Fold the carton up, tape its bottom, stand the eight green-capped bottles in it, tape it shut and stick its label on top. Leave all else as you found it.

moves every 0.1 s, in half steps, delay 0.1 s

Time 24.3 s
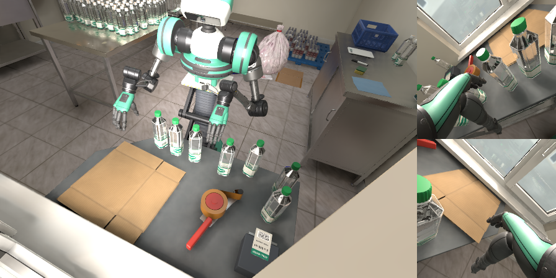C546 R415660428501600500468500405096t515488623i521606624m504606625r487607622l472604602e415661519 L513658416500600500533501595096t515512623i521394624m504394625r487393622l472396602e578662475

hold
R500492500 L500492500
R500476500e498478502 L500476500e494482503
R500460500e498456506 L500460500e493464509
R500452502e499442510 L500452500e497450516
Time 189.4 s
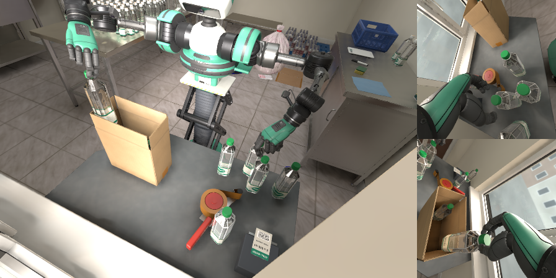C546 R408584395480596483554496416021t515527624i524562625m507564626r490543556l478542551e384571496 L561629367517598490596486524055t515488624i524419625m506419626r490460566l479461559e616582448

R496586500
R498592502
R502590502
R502592502500500502500t503528490i497489496
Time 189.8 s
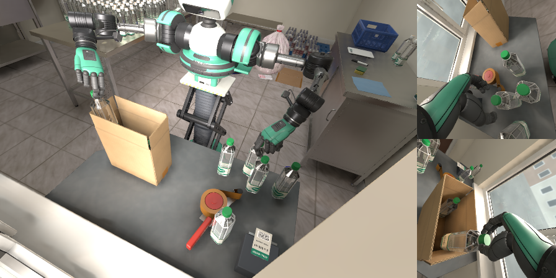C546 R407602395480597483554496416021t515527624i524562625m507564626r490543556l478542551e381578500 L561629367517598490596486524055t515488624i524419625m506419626r490460566l479461559e616582448

R504590504498500504500
R503590506
R505592508498502506500e495524516
R505588506498502506500e497522512
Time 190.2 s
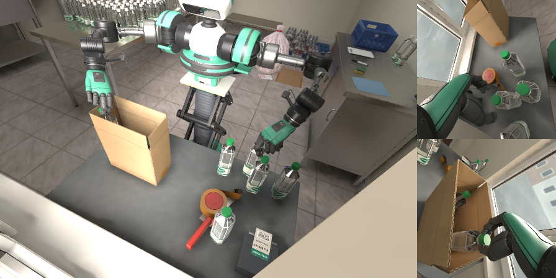C546 R408621395479596482554496416021t516527624i524562625m507564626r490543556l478542551e379586503 L561629367517598490596486524055t515488624i524419625m506419626r490460566l479461559e616582448

R506570504i498488495m498482491e497518510
R504554504e500516504
R502536502
R502524500t502531488i497487496
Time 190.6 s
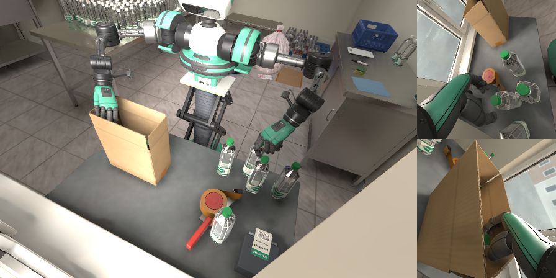C546 R409636396477595481554496416021t516527624i524562624m505563626r490543556l478542551e379590505 L561629366517598490596486524055t515488624i524419625m506419626r490460566l479461559e616582448

R502514502t502533487i497486496m500482491
Ri497486495m500481490
hold
Rt502531488i498486495m499482491
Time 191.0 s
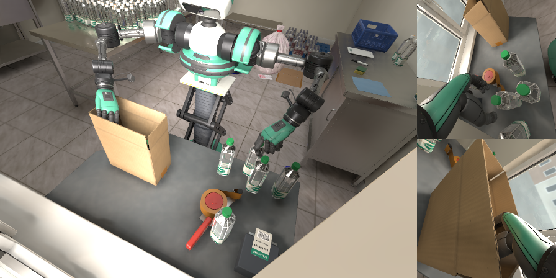C546 R409639396477595481554496416021t516528624i523562625m506564626r490543556l478542551e379591505 L561629367517598490596486524055t515488624i524419625m506419626r490460566l479461559e616582448

R500494500498500502500
Rt501530488i498487495
hold
hold
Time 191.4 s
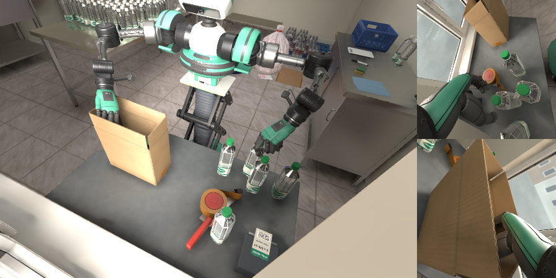C546 R409638396476595480554496416020t516528624i523562625m504563626r490543556l478542551e379591505 L561629367517598490596486524055t515488624i524419625m506419626r490460566l479461559e616582448

R500498502t500515496i499493498m501491496 L500522502t500494500i500506500m500506500
R500498502500500500500t500499500i500499500m500499500 L498544502t500489500i500511500m500512500
Ri500501500m500501500 L498558502500502500500t500488500i500512500m500513500
Rt500499500i500502500m500501500 L498552500t500489500i500512500m500513500
R504496502t500499500i500502500m500502500 L500534500t500490500i500511500m500506500
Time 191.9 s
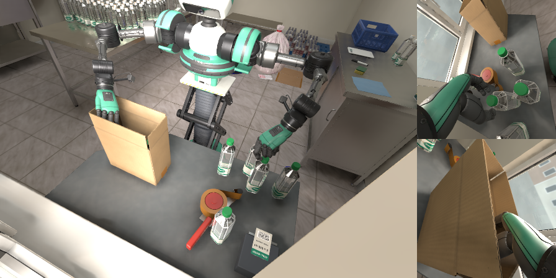C546 R409639396476595480554496416024t517525625i524563625m504564626r490543556l478542551e379591505 L561636367517598490596486523036t515479625i524428625m506429626r490460566l479461559e616582447

R506492502t500498500i500502500m500502500 Lt500491500i500505500m500501500
R512472503t499493500i500508500m500509499r500498504l500499503 Lt500500499i500501500m500503499
R518448503t499489500i500514500m501516498r500499503 Lt501487496i499506498m500510496r500500499l500500499
R524422506t499489500i500514501m502515499r500498507l501498506 L500502500t503474490i498514495m499517493r500500497l500500497
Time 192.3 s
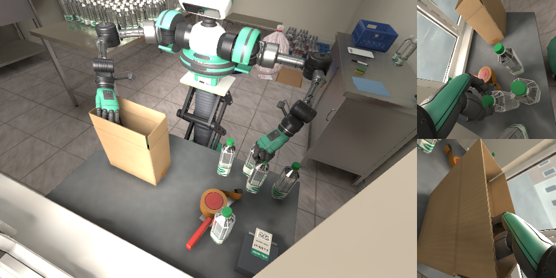C546 R410636397476595480554496416030t516523625i524567625m504569626r490543557l478542551e379591505 L561640367517598489596486523024t515474625i524436626m506433626r490460566l479461559e616583447

R525406508i500509500m502508500r500500504l500499503 Lt504463484i497518493m499520491
R517394507m502501500r500500504l500500503e503462492 Li497516494r500500497
R503394508500502498500m501499500r500500502l500500502e502460496 Li497517493m500520491r500500497l501499498
R477414516501512492500r500500502 Li497517494l501499498
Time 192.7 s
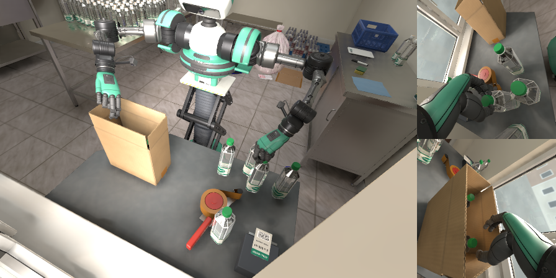C546 R414619398476595480554496416054t515512625i524581625m506582625r490541563l478540556e379585504 L561641367517598489596486523020t516472624i524438625m505435625r490460563l478460556e616583447

R453440530501522484500 L500496500r500500497l501499498
R426468548500536478500r500500502l501500501 L496468500t503466485i496516494r500499497l500500498
R409488561498544474500r500499501 L486436499
R398500570498550470500r500499501 L456404496500502500500t502469487i497515494m499519491r500499497l500500498
